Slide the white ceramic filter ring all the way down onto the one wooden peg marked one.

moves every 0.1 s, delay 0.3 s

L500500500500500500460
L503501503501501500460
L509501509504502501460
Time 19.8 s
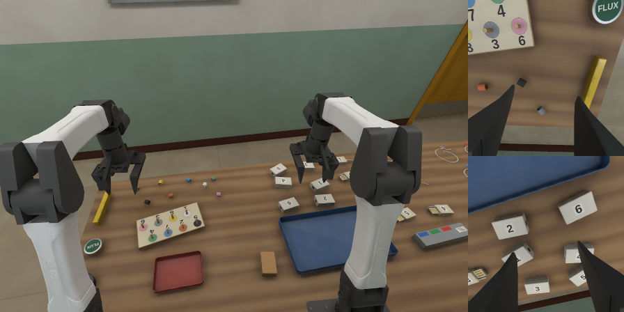C541 R563638374500600497400500492075 L416638363501600499400500492075

L518504517507503503500
L530508525511505504500
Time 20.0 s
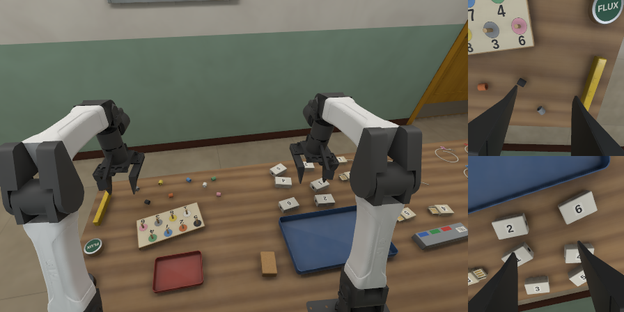C541 R563638374500600497400500492075 L416638363501600499400500492057

L540511531514506504500
L547513534516506503500
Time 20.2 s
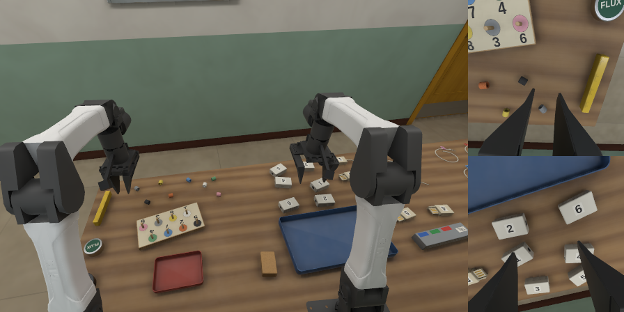C541 R563638374500600497400500492075 L417638364500600501400500493028

L550513535517506502500
L552513533518506501500
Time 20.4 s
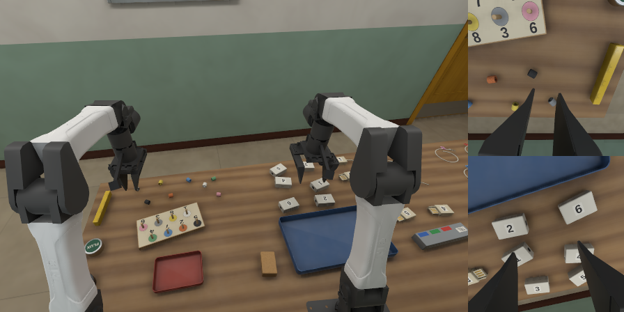C541 R563638374500600497400500492075 L423640369498600508400498496028

L553515531517507500500
L553516529517507499500
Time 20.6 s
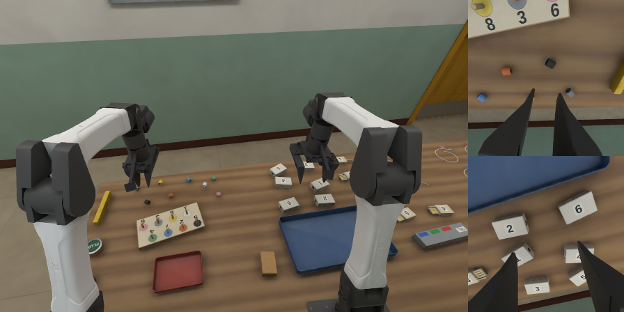C541 R563638374500600497400500492075 L431642375497598518400497500028

L554515527517506498500
L556515524517506497500
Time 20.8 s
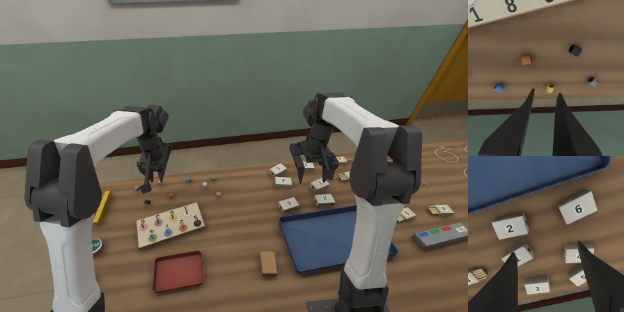C541 R563638374500600497400500492075 L440644381497596529400496503028

L554517521515505497500
L548519517513505497500
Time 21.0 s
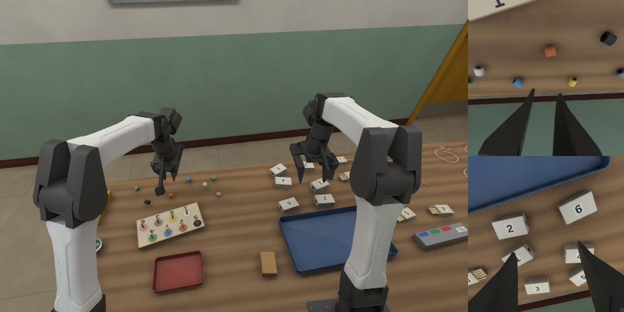C541 R563638374500600497400500492075 L449646386499592539400496507028

L537519512509504497500
L525518507506503498500
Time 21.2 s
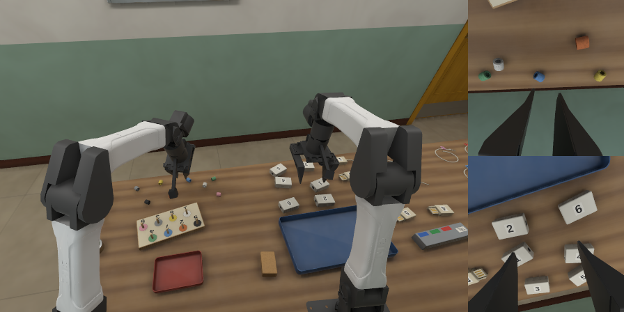C541 R563638374500600497400500492075 L458648390503587548401498510028

L514514504
L506510502
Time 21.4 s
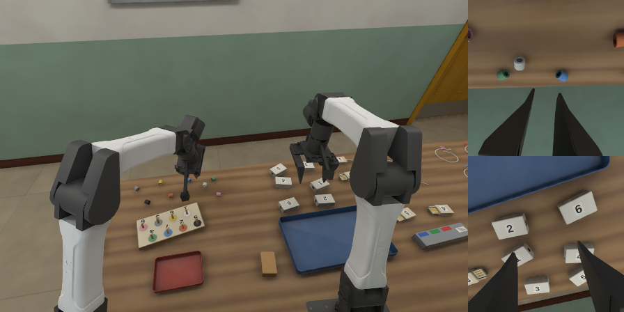C541 R563638374500600497400500492075 L466651393506583555401499512028

hold
hold
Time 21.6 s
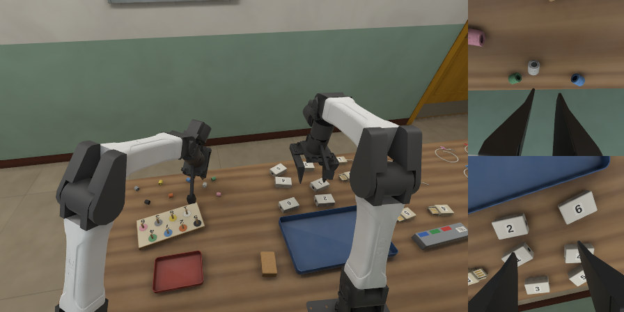C541 R563638374500600497400500492075 L471653394508581558401500514028

hold
L501506498500499500500
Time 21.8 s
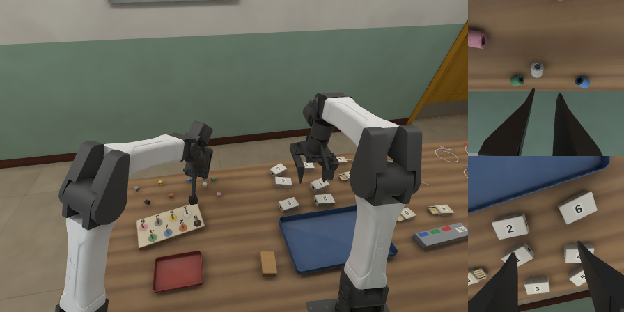C541 R563638374500600497400500492075 L471654395509581558401500515028

L502508498
L504510497501499500500
L507510498502499500500
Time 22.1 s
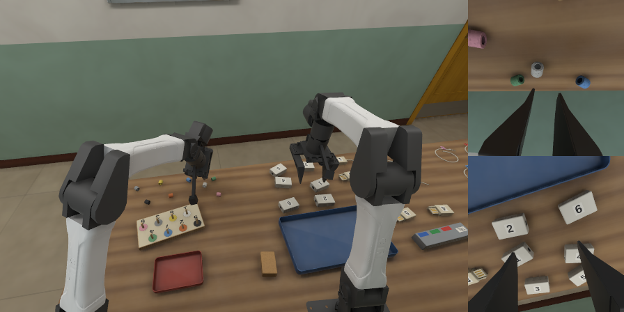C541 R563638374500600497400500492075 L472654395509581558401500515028

L509512497503498500500
L509513497503498500500
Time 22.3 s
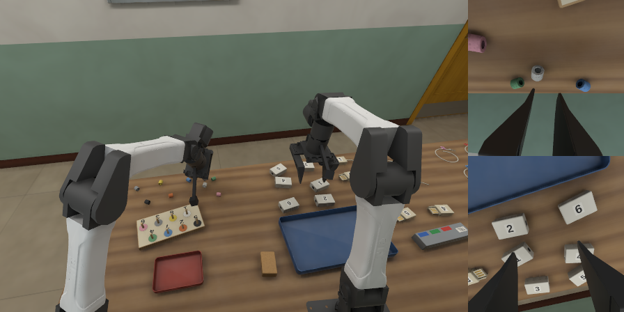C541 R563638374500600497400500492075 L472656395508581558401500514028

L506514497
L503514499
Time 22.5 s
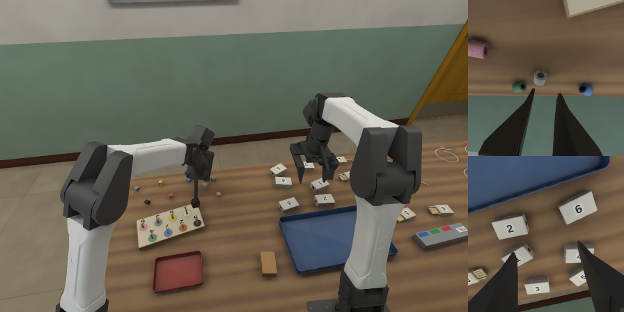C541 R563638374500600497400500492075 L473657394508580560401500514028

L501512500
L501510500
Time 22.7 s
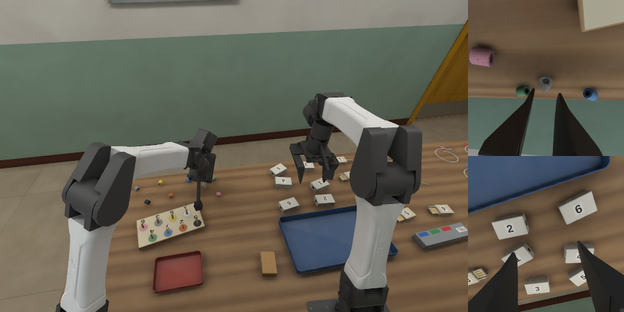C541 R563638374500600497400500492075 L475659394508579561401500512028

hold
L500505499
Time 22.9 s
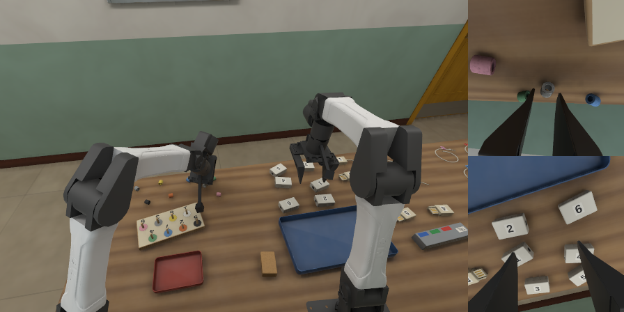C541 R563638374500600497400500492075 L475661394508578562401500512028

hold
hold
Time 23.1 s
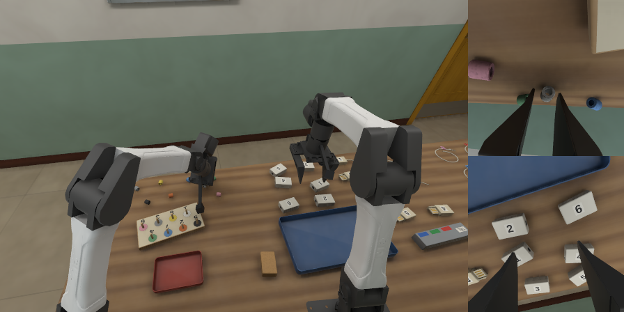C541 R563638374500600497400500492075 L475662394508578562401500512028

L500504499500499501497
L500504499500499501496
hold
L499505499499500500497
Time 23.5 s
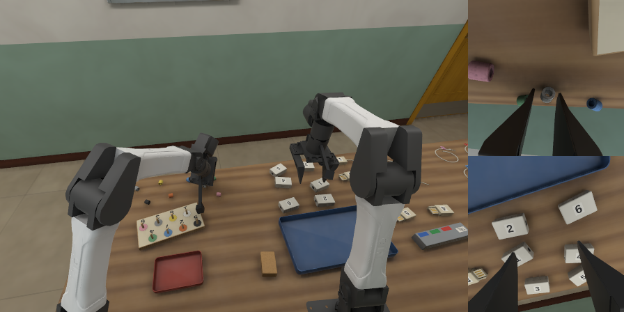C541 R563638374500600497400500492075 L475662394508578562401500512028

hold
L501504498499500500497
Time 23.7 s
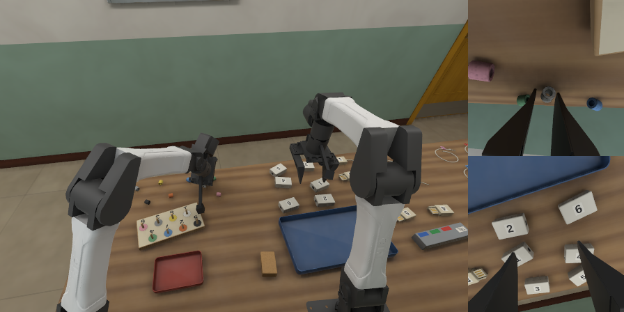C541 R563638374500600497400500492075 L475662394507578562401500512024

hold
L499505499499500500497
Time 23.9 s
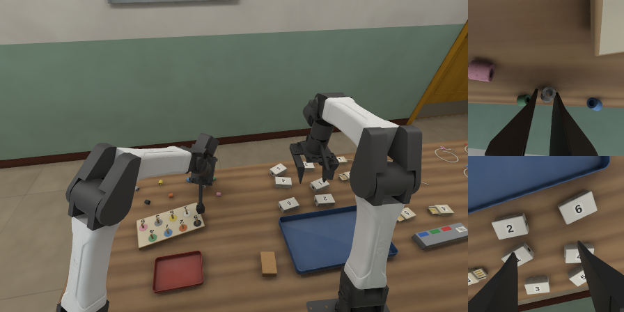C541 R563638374500600497400500492075 L475662394507578562401500512021

hold
L501504498499500500497
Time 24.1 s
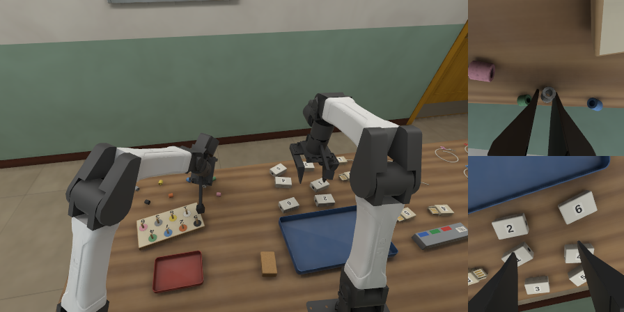C541 R563638374500600497400500492075 L476662394508578562401500512018

hold
hold
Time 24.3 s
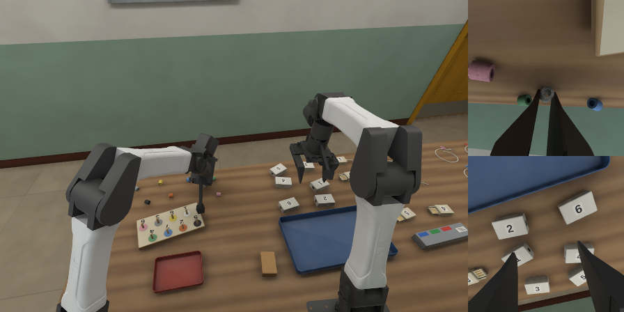C541 R563638374500600497400500492075 L475662394507578562401500512015

L499504499499500501496
L500504499500500501509
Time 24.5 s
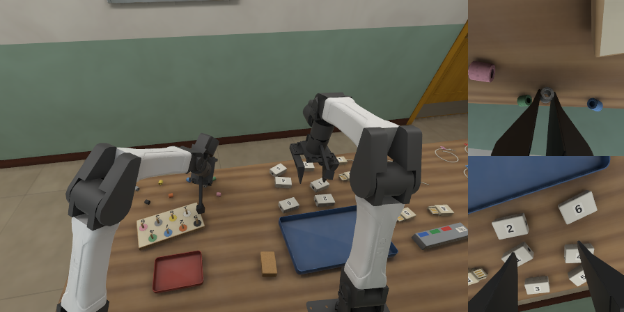C541 R563638374500600497400500492075 L476662394508578562401500512014

L499504499
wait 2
L499504498499500500509
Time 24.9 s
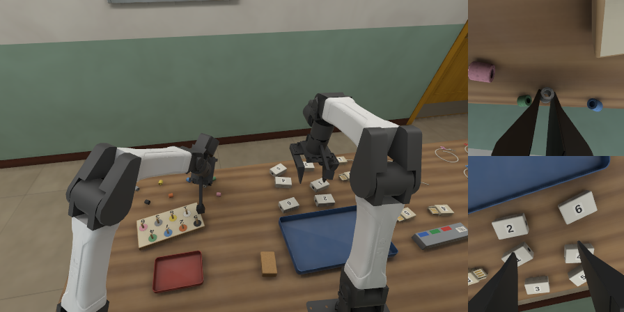C541 R563638374500600497400500492075 L476662394507578562401500512014

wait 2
L500496497
L500487497498500500500
L498478493494498497500
L497471490490496493500
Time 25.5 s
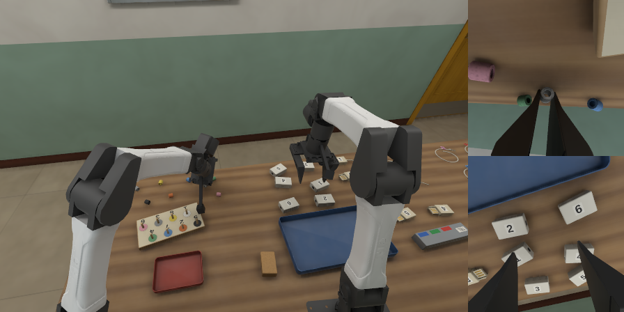C541 R563638374500600497400500492075 L475662394507578562401500511014

L496471486487493490500
L494475484485491488500
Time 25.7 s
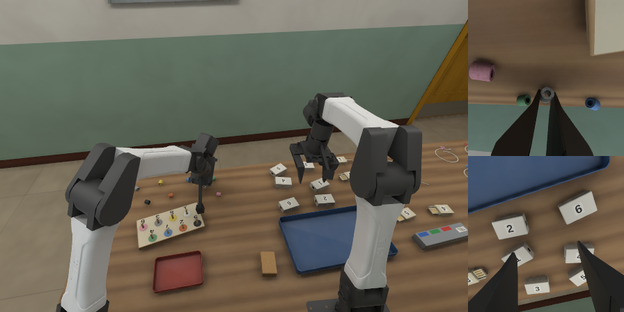C541 R563638374500600497400500492075 L475661393507579561401500511014

L493481482483490488500
L493485481483489488500
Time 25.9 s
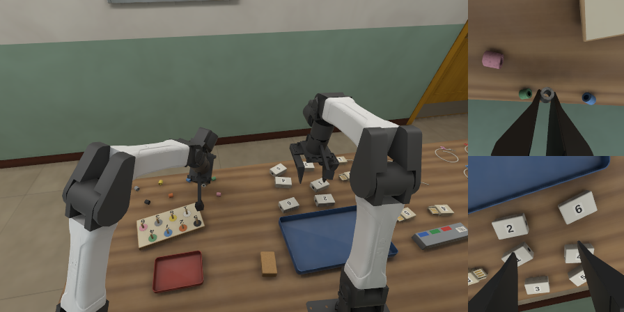C541 R563638374500600497400500492075 L474656391509583555400505509014

L494486481483489488500
L494488482483488488500
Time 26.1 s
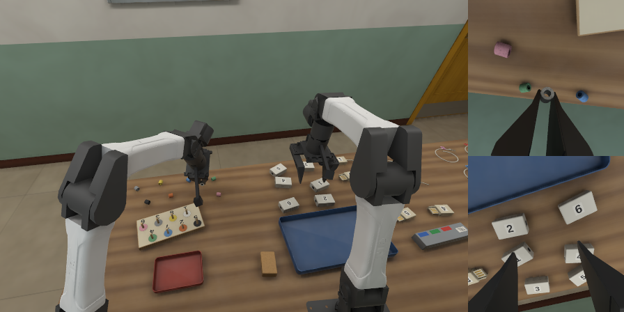C541 R563638374500600497400500492075 L473653388512587548401512502014

L494489482483488489500
L494492483482487489500
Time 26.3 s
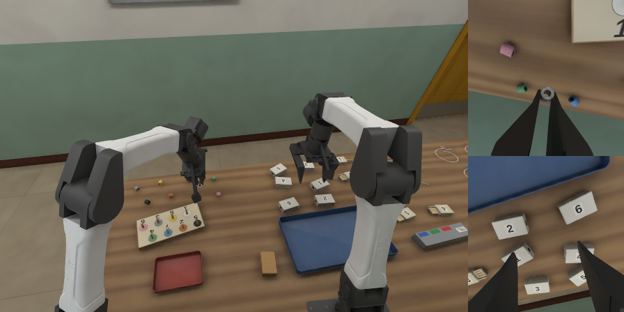C541 R563638374500600497400500492075 L472651385515591539402519495014

L495494483482487489500
L496496483482487489500
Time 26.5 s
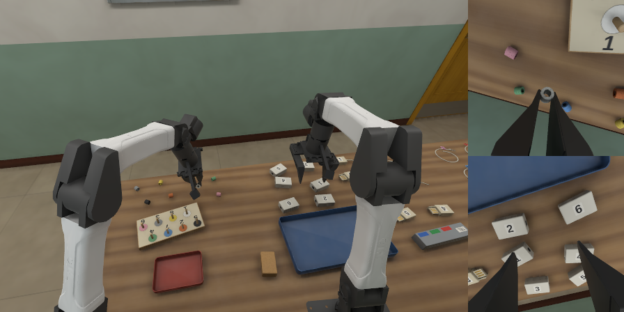C541 R563638374500600497400500492075 L471649382519593531404524486014

L496496483482487490500
L496495484482486490500
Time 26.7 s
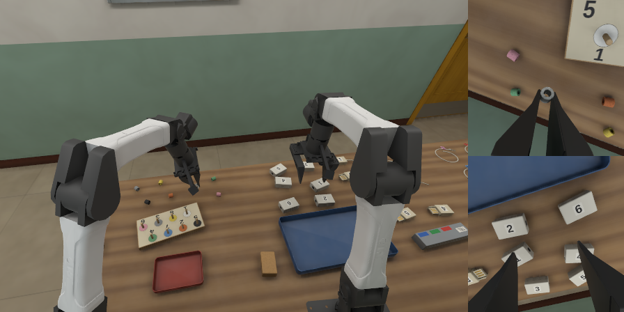C541 R563638374500600497400500492075 L470647379523595523407528476014

L496495485483486490500
L497495486483486490500
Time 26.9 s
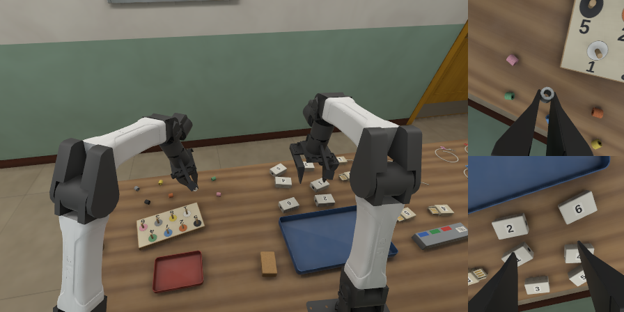C541 R563638374500600497400500492075 L469647375528595514411531466014

L497498486482486490500
L496499485482486490500
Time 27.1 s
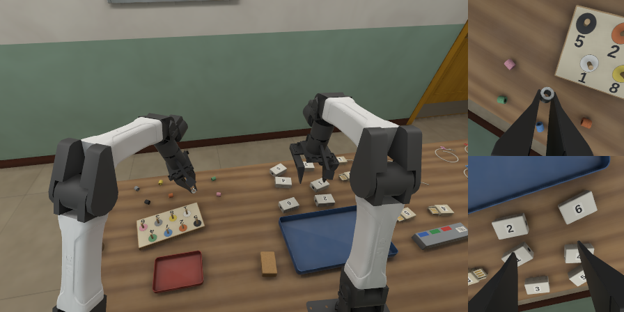C541 R563638374500600497400500492075 L468646372532595507416531456014

L496500485482485491500
L496501487482485491500
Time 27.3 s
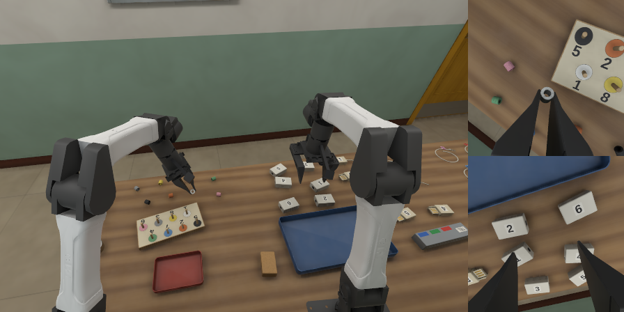C541 R563638374500600497400500492075 L468645370537593501422532446014

L497500488482485491500
L498499489482485491500
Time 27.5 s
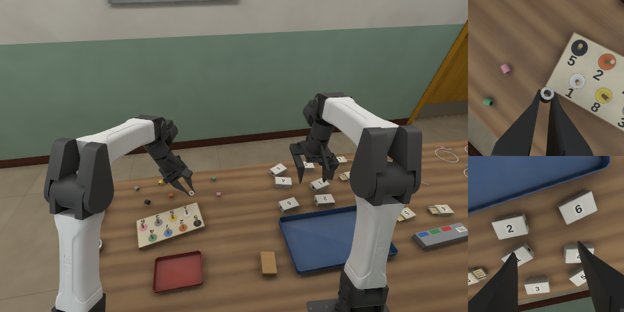C541 R563638374500600497400500492075 L467644368543590495429530437014

L498499490482486491500
L497500490482485491500
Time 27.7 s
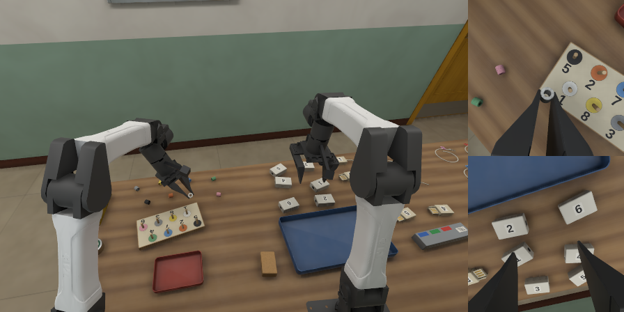C541 R563638374500600497400500492075 L466645366548587489436526428014

L497502491482485491500
L497503491482485491500
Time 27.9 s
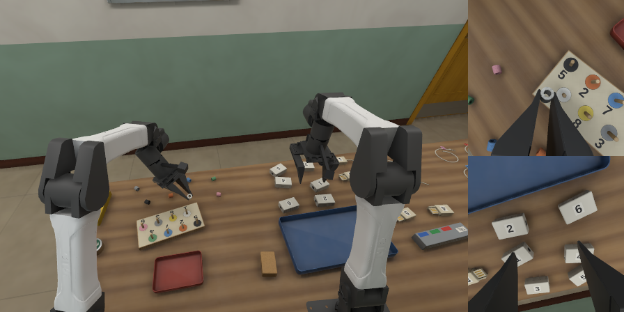C541 R563638374500600497400500492075 L466644364554583485444522420014

L497503492484487492500
L497503494486488493500
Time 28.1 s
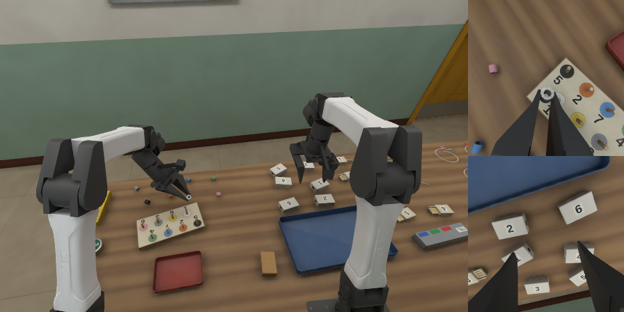C541 R563638374500600497400500492075 L466644363559579482452516414014

L498506496489491495500
L499509497493494497500
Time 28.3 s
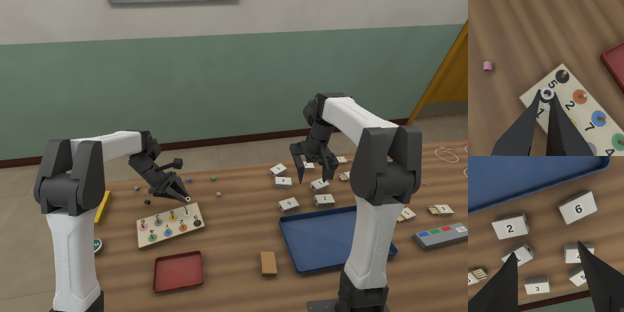C541 R563638374500600497400500492075 L465645361565573479460509409014

hold
L500505499498499499500
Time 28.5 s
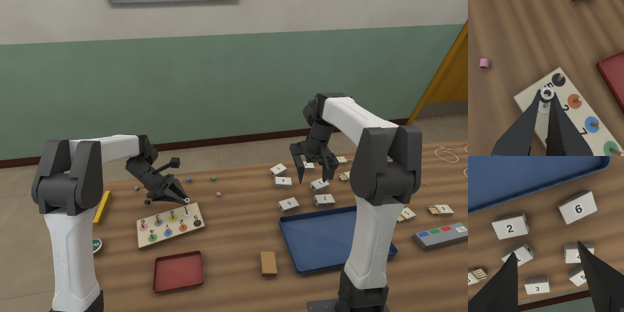C541 R563638374500600497400500492075 L464645360569569478467503406014

hold
hold
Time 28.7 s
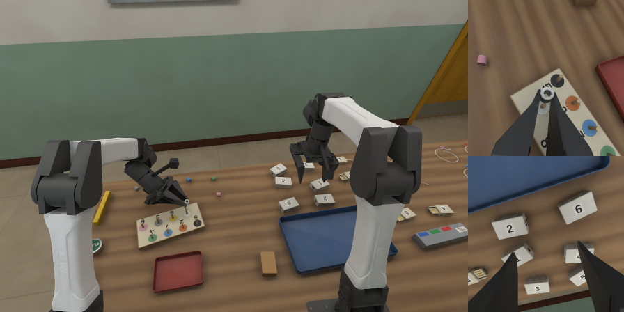C541 R563638374500600497400500492075 L464646360570568478469501405014

L499503500499499499500
L498504501499498499500
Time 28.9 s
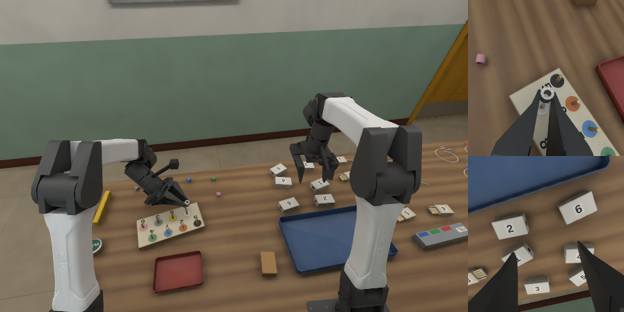C541 R563638374500600497400500492075 L464647359570567478469500405014

L496507500499497498500
L495509500499496498500
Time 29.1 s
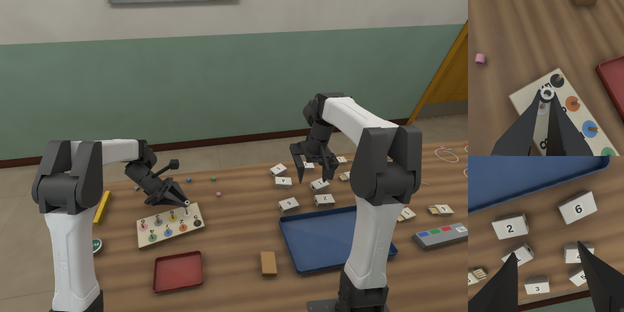C541 R563638374500600497400500492075 L464647359570567477469500405014

L495510500499496498500
L497509500499497498500
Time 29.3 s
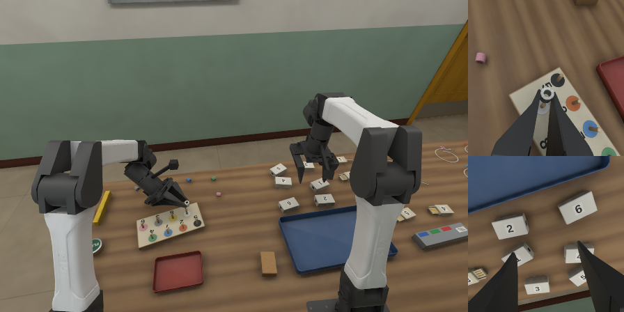C541 R563638374500600497400500492075 L464647360571567478470500404014

L499508500
L500506501
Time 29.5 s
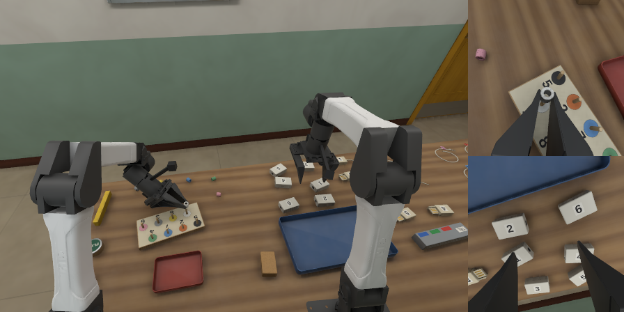C541 R563638374500600497400500492075 L463649359572566479473500404014

hold
L499502500
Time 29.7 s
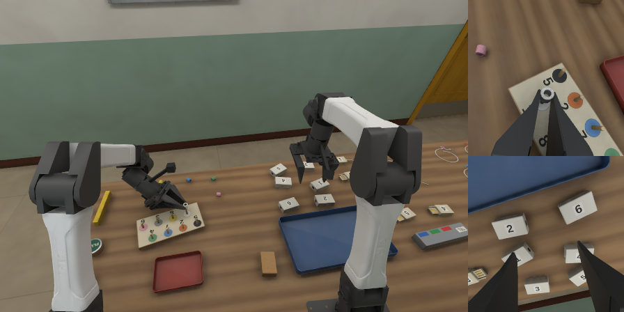C541 R563638374500600497400500492075 L463650360573565480474500403014

hold
hold
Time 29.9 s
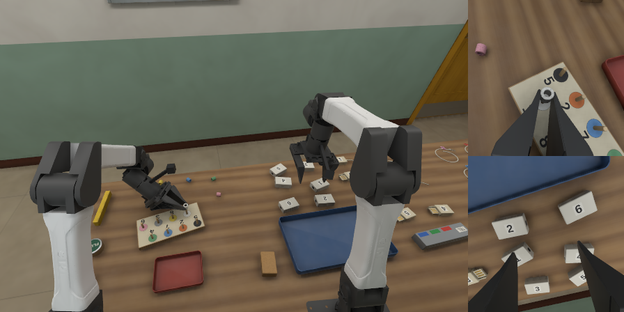C541 R563638374500600497400500492075 L463651360573565481474501403014

L500503500
L500504500
L499505500
L499506500
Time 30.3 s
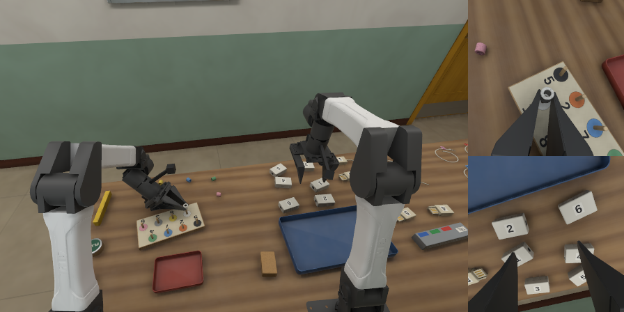C541 R563638374500600497400500492075 L462651360573565481474500403014

L500506500
L500506500
